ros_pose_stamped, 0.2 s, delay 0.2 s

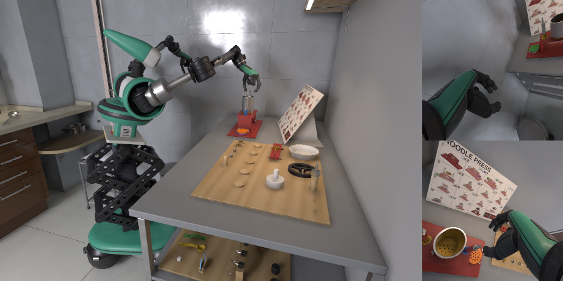R 661 -227 256, 1 0 -100, 56 -83 1, 44, tips 15 16 125, 24 76 126, 7 75 125, -10 40 66, -22 39 59. L 467 239 329, 6 0 -100, -100 0 -6, 28, tips 16 -25 124, 24 -68 126, 6 -68 125, -10 -40 66, -22 -39 59. Base. Camera -146 -1323 447, 42 84 -35, 89 -45 0
right_pose: {position: {x: 0.6613, y: -0.2266, z: 0.2561}, orientation: {x: 0.955, y: 0.295, z: 0.004, w: 0.002}}
right_gripper: {position: 0.0444}
right_thumb: {thumb_x: 0.0150, thumb_y: 0.0159, thumb_z: 0.1246}
right_index: {index_x: 0.0239, index_y: 0.0757, index_z: 0.1257}
right_middle: {middle_x: 0.0066, middle_y: 0.0749, middle_z: 0.1253}
right_ring: {ring_x: -0.0097, ring_y: 0.0402, ring_z: 0.0657}
right_little: {little_x: -0.0216, little_y: 0.0393, little_z: 0.0592}
left_pose: {position: {x: 0.4674, y: 0.2395, z: 0.3288}, orientation: {x: -0.707, y: 0.706, z: -0.019, w: 0.022}}
left_gripper: {position: 0.0284}
left_thumb: {thumb_x: 0.0157, thumb_y: -0.0249, thumb_z: 0.1239}
left_index: {index_x: 0.0235, index_y: -0.0684, index_z: 0.1256}
left_middle: {middle_x: 0.0062, middle_y: -0.0681, middle_z: 0.1254}
left_ring: {ring_x: -0.0102, ring_y: -0.0404, ring_z: 0.0662}
left_little: {little_x: -0.0218, little_y: -0.0394, little_z: 0.0594}
base: {forward: 0.0000, left: 0.0000, turn_left: 0.000}

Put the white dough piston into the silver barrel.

right_pose: {position: {x: 0.6164, y: -0.3152, z: 0.2320}, orientation: {x: 0.983, y: 0.184, z: -0.001, w: 0.008}}
right_gripper: {position: 0.0316}
right_thumb: {thumb_x: 0.0151, thumb_y: 0.0245, thumb_z: 0.1236}
right_index: {index_x: 0.0239, index_y: 0.0694, index_z: 0.1247}
right_middle: {middle_x: 0.0065, middle_y: 0.0706, middle_z: 0.1243}
right_ring: {ring_x: -0.0098, ring_y: 0.0406, ring_z: 0.0657}
right_little: {little_x: -0.0214, little_y: 0.0393, little_z: 0.0593}
left_pose: {position: {x: 0.4676, y: 0.2397, z: 0.3288}, orientation: {x: -0.707, y: 0.706, z: -0.019, w: 0.022}}
left_gripper: {position: 0.0283}
left_thumb: {thumb_x: 0.0156, thumb_y: -0.0250, thumb_z: 0.1239}
left_index: {index_x: 0.0237, index_y: -0.0686, index_z: 0.1256}
left_middle: {middle_x: 0.0062, middle_y: -0.0681, middle_z: 0.1255}
left_ring: {ring_x: -0.0103, ring_y: -0.0401, ring_z: 0.0659}
left_little: {little_x: -0.0215, little_y: -0.0395, little_z: 0.0595}
